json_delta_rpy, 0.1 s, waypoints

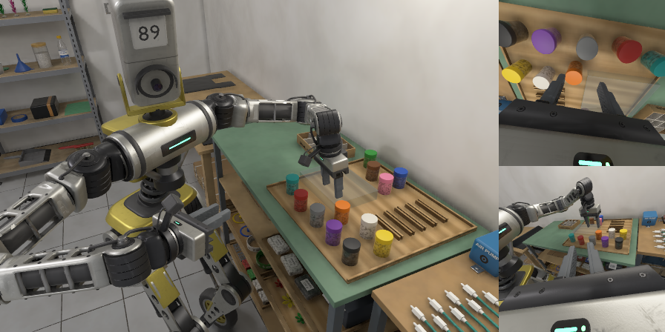R 370 -134 268, 0 98 -17, 100 0 0, 21. L 430 264 128, 8 12 -99, -83 56 0, 61. Base. Camera 777 -518 705, -55 66 -51, 79 62 -5

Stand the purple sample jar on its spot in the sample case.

{"right": {"position": {"x": -0.4, "y": -0.9, "z": 0.3}, "rotation": {"roll": 0.0, "pitch": -0.1, "yaw": 0.0}}, "left": {"position": {"x": 29.2, "y": -53.4, "z": 0.0}, "rotation": {"roll": -2.6, "pitch": 1.4, "yaw": -0.2}}, "base": {"forward": 0.0, "left": 0.0, "turn_left": -0.1}}
